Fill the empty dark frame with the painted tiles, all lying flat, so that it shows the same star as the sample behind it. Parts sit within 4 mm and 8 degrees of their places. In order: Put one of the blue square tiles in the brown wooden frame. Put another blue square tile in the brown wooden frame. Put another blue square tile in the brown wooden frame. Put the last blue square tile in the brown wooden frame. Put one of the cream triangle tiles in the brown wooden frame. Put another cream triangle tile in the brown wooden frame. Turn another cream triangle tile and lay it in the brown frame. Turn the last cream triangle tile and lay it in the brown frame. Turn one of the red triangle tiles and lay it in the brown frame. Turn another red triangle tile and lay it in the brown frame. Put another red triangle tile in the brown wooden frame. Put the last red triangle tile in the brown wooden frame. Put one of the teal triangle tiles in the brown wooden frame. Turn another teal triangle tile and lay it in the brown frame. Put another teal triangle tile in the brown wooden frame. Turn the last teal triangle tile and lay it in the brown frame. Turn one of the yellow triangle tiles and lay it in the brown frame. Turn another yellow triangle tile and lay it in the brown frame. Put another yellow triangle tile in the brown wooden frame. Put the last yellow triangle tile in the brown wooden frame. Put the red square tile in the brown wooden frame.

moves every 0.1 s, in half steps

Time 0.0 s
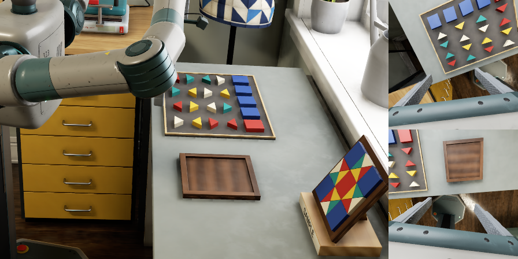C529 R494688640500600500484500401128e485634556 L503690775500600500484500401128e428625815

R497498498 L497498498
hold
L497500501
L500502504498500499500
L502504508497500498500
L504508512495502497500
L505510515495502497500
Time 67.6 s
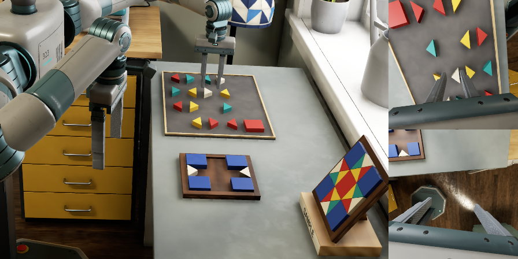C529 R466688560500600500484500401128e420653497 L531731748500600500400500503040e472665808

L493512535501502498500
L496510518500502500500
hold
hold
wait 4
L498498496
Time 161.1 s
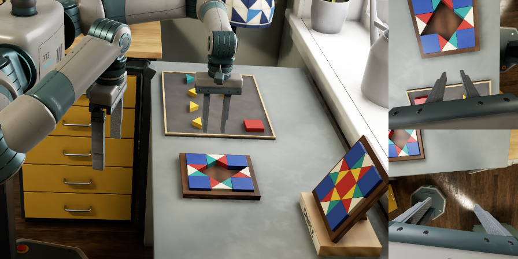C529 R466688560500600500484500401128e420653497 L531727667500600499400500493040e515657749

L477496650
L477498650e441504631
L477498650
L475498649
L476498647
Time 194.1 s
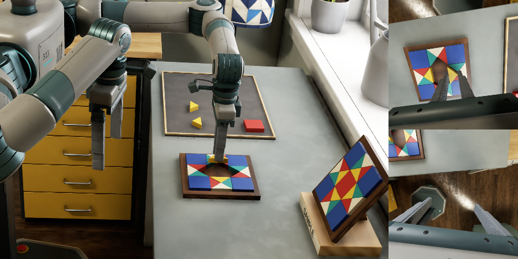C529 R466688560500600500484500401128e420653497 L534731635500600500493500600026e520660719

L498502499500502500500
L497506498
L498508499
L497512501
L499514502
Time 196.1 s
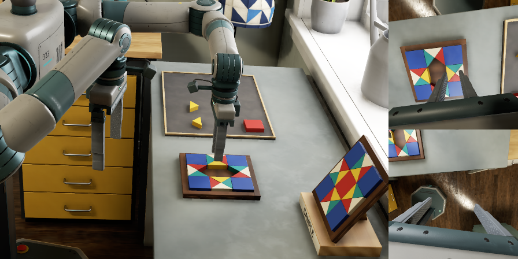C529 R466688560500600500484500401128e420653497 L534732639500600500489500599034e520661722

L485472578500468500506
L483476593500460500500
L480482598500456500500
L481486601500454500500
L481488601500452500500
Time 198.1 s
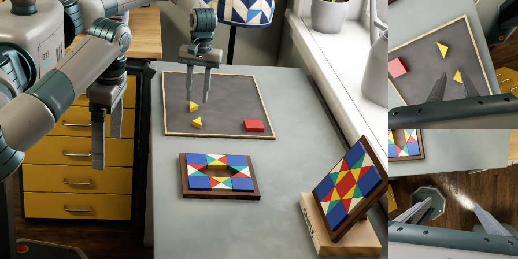C529 R466688560500600500484500401128e420653497 L519729718501600500401501516040e487659795

L489514552502470501500
L492514533502478501500
L494512517502484501500
hold
L498502503500496500500
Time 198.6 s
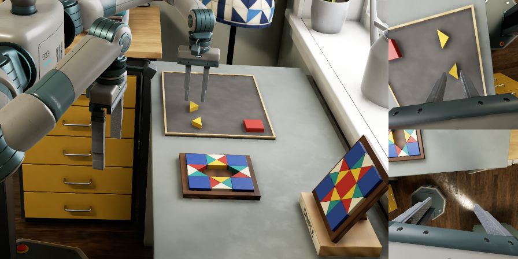C529 R466688560500600500484500401128e420653497 L518732723500600500400500503040e482661800

hold
hold
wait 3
L498498499
L498498496
hold
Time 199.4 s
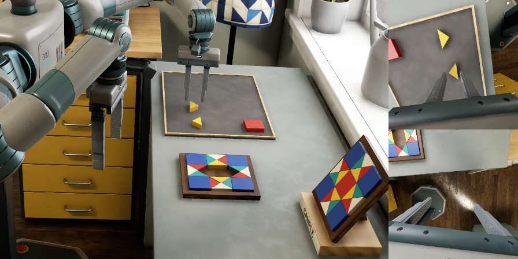C529 R466688560500600500484500401128e420653497 L518732723500600500400500502040e482661800

hold
hold
hold
L499510502
L500522500
L500528500
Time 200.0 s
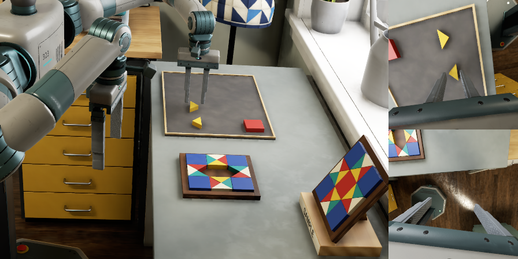C529 R466688560500600500484500401128e420653497 L518734723500600500400500502040e483662800

L498524499
L497516501
L497510501
hold
hold
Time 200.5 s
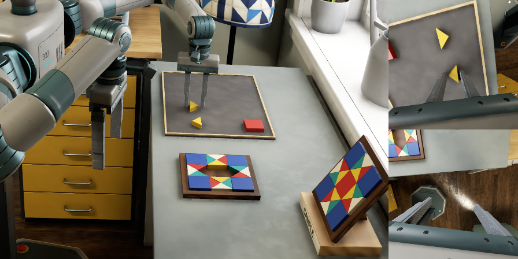C529 R466688560500600500484500401128e420653497 L518737723500600500400500502040e483664800

hold
L497498501500500500482
hold
hold
hold
L500492500
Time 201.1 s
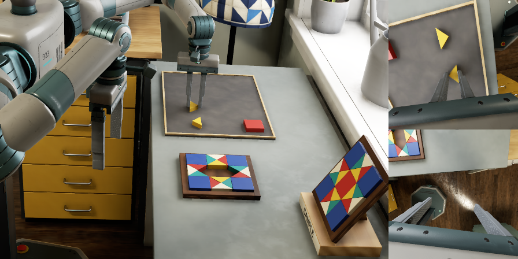C529 R466688560500600500484500401128e420653497 L518737723500600500400500502026e483664800

L500482500
L502470489
L505460473
L513456445500498500500e546474455
L523458413e568468431
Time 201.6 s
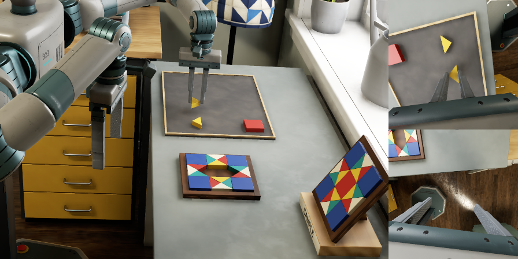C529 R466688560500600500484500401128e420653497 L520731718500600500400500502026e486661797

L529464387500496500500e585468402
L533472370e590472386
L534480364
L535484362498498499500
L535488362498496499500
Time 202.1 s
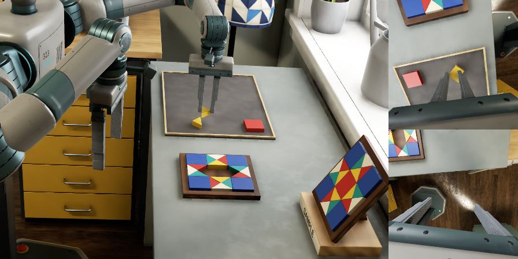C529 R466688560500600500484500401128e420653497 L527726694499600501400499500026e503656775

L535490362
L535492362498496499500e557492368
L534496364e549492366
L534498364499496497500
L536500365
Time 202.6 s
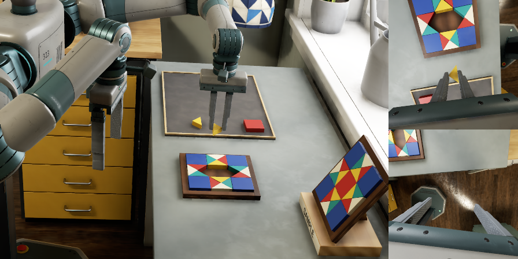C529 R466688560500600500484500401128e420653497 L535725663499600501400499497026e515654748

L536504365499496497500
L536506365
L535510369498496499500e512512365
L533514377e506512368
L529518396
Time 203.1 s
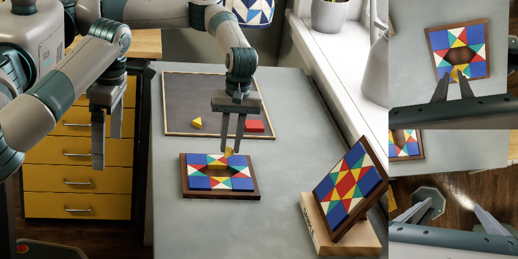C529 R466688560500600500484500401128e420653497 L542727635499600501400499495026e519655719

L521520419498498496500
L514518446
L509516470
L506510487
L502506497
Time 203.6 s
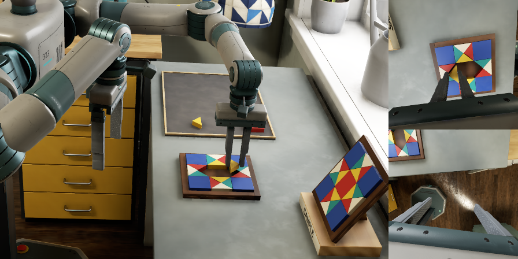C529 R466688560500600500484500401128e420652497 L545731626500600500400500494026e519658707

hold
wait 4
L498498503
L497498505
hold
hold
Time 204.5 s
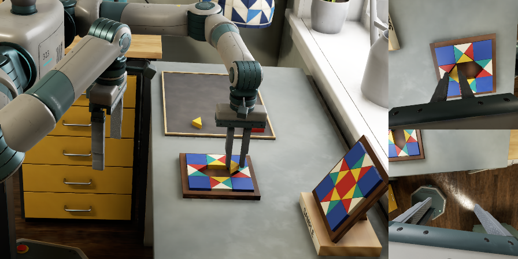C529 R466688560500600500484500401128e420652497 L545731626500600500400500494026e519659707

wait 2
L496500502500498500500
L496502502
L496506502
L496508502
L496512502
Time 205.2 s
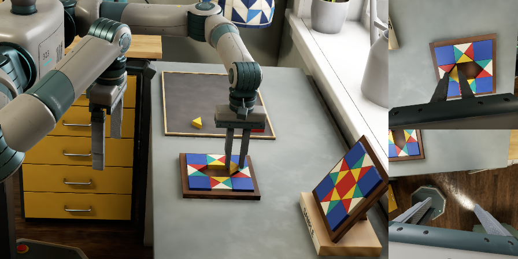C529 R466688560500600500484500401128e420652497 L545732626500600500400500493026e519659707

L498514503
L501514503
L502512501
L504508500
L504504500
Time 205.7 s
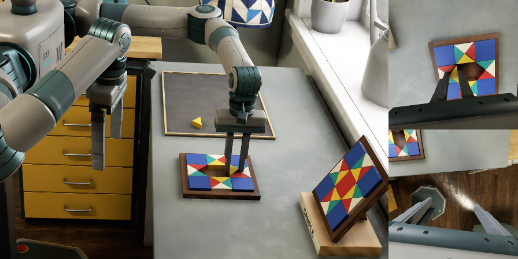C529 R466688560500600500484500401128e420652497 L545735626500600500400500493026e519661707

hold
hold
hold
L498498503500500500510
L498498503500500500507
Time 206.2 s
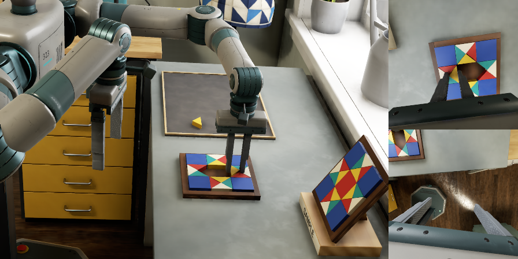C529 R466688560500600500484500401128e420652497 L546736626500600500400500493028e519661707

hold
hold
L499496502
L499488502
L497478505
L491468523
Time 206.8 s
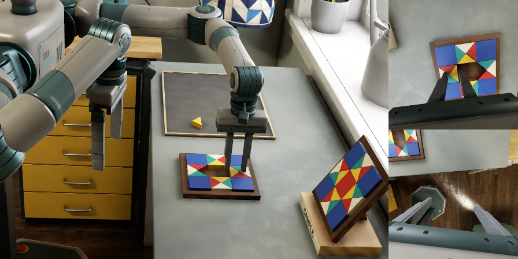C529 R466688560500600500484500401128e420652497 L546735626500600500400500493033e519661707

L482462545e502474543
L472464577e501470578
L464468602500500500507
L458476619
L452482628
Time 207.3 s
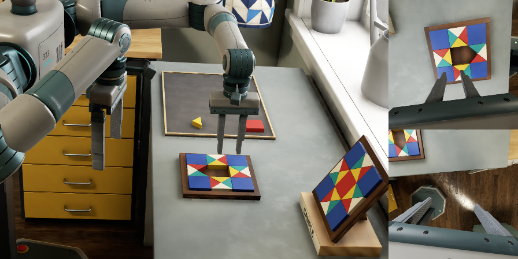C529 R466688560500600500484500401128e420652497 L541728640501600500400501493040e519655723

L451490630
L450494631
L450498631e471498628
L450500631e464498628
L452504632e458504627
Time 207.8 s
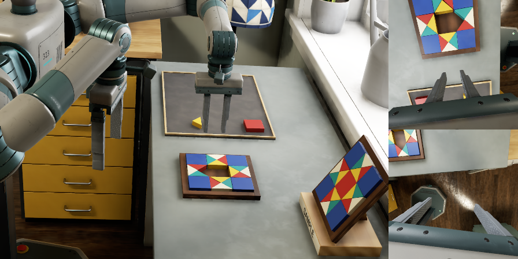C529 R466688560500600500484500401128e419652497 L531727667501600500400501493040e514654750

L451508630501502503500e452508625
L454512624
L456514614
L465516591
L473518568
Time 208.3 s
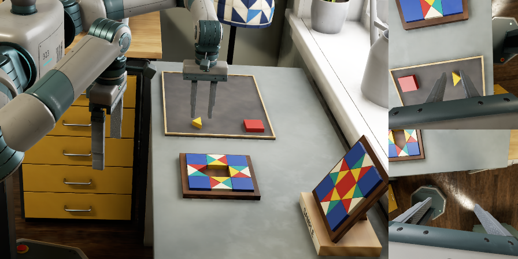C529 R466688560500600500484500401128e419653497 L522729691501600499400501494040e504657774

L483518543
L490514524
L495508511
L497504505
hold
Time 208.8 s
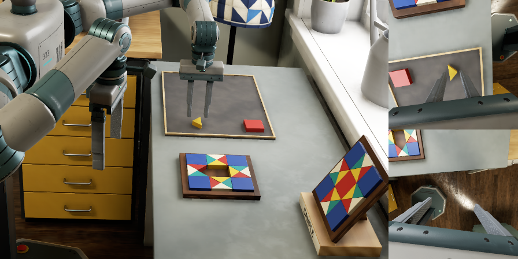C529 R466688560500600500484500401128e420653497 L520732696500600500400500494040e501659779

hold
hold
L499510502
L497520501
L497526501
L497524501
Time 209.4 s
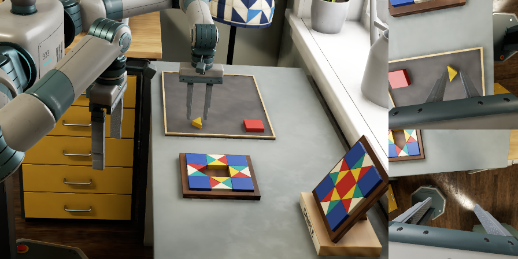C529 R466688560500600500484500401128e420653497 L520735696500600500400500494040e501660779

L499518502
hold
hold
hold
L498500499500500500481
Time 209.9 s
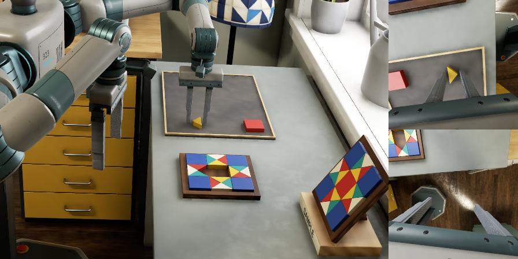C529 R466688560500600500484500401128e420653497 L520737696500600500400500494040e501662779

hold
hold
L499498502
L499496502
L499488502
L498478499
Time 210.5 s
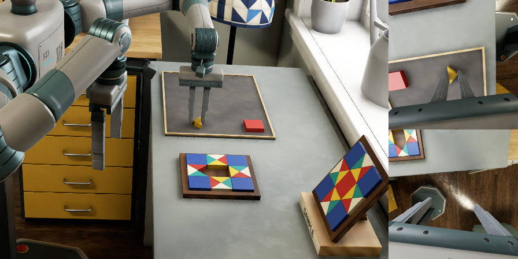C529 R466688560500600500484500401128e420653497 L520737696500600500400500494026e502661779

L499464486
L499454467e517468468
L503452434
L503456406
L505466384
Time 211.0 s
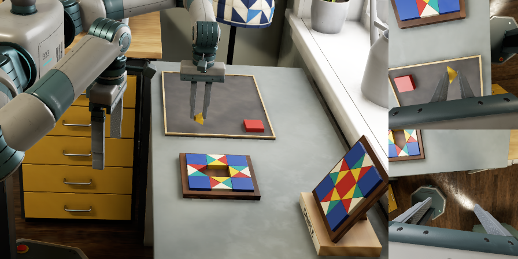C529 R466688560500600500484500401128e420653497 L521730690500600500400500494026e506656771

L505474372
L506482368e549484370
L504488367
L504492367
L505496365
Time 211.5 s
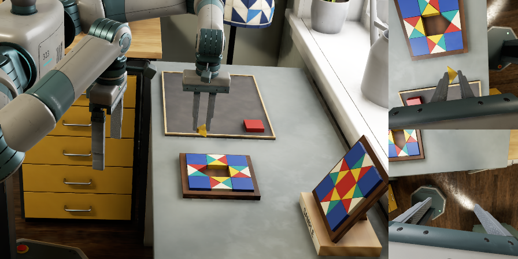C529 R466688560500600500484500401128e420653497 L522725660499600501400499494026e516653745

L507500366
L506506368e515504371
L506512375
L505516388
L503520410
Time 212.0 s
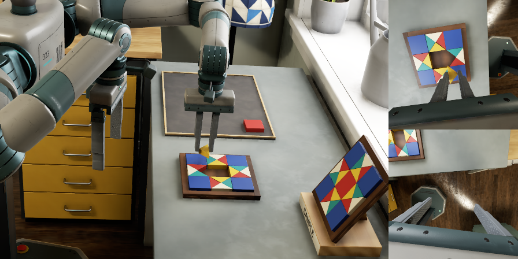C529 R466688560500600500484500401128e420653497 L524727634499600501400499494026e519654718

L504520437
L502520462
L500516481
hold
hold
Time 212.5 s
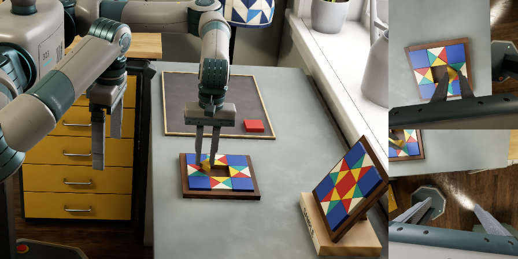C529 R466688560500600500484500401128e420652497 L525731625500600500400500494026e519657709

L499500502
hold
hold
L501504503
L501510503498498499500
L501516503
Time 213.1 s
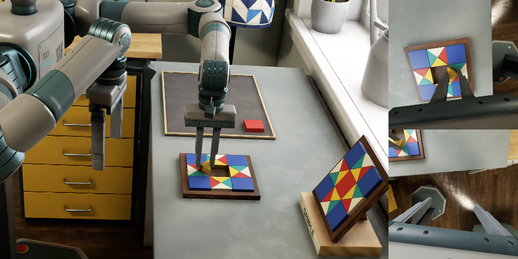C529 R466688560500600500484500401128e420653497 L525732624500600500400500494026e519657709

L498518503
L496516502500500500500
L493512503
L492508502
L492504502
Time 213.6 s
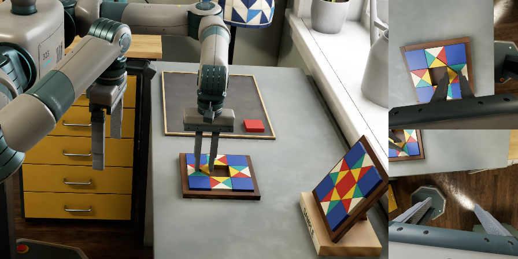C529 R466688560500600500484500401128e420653497 L524735625500600500400500493026e519659709

hold
hold
L497498501
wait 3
L498498503500500500510
L498498503500500500507
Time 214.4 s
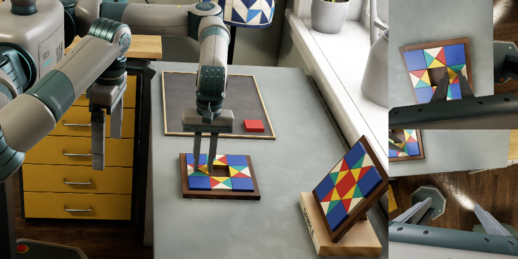C529 R466688560500600500484500401128e420653497 L524736624500600500400500493036e519660709

hold
L499498502
L499496502
L499488502
L501478505
L508468521e500480516
